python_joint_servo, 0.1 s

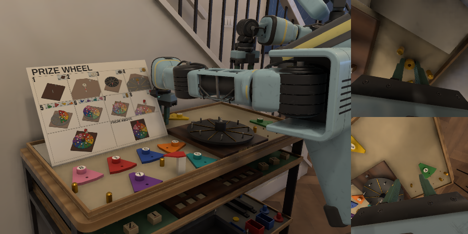R joints 137 31 -93 95 -75 95 -101, 519 -140 190, -1 0 -100, -26 -97 0, 50. L joints 114 7 -86 35 84 -88 133, 687 144 23, -1 0 -100, 97 26 -1, 25. Torso joints 366. Base. Camera -234 851 408, 73 -61 -30, -64 -77 2
right.servo_j([2.392, 0.549, -1.617, 1.652, -1.305, 1.663, -1.768])
right.gripper.move(0.050)
left.servo_j([1.998, 0.120, -1.493, 0.610, 1.467, -1.537, 2.322])
left.gripper.move(0.025)
torso.move(0.366)
base.move(0.000, 0.000, 0.000)

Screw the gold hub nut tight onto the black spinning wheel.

right.servo_j([2.392, 0.549, -1.617, 1.653, -1.305, 1.663, -1.767])
left.servo_j([2.010, 0.125, -1.487, 0.621, 1.468, -1.552, 2.327])
left.gripper.move(0.013)
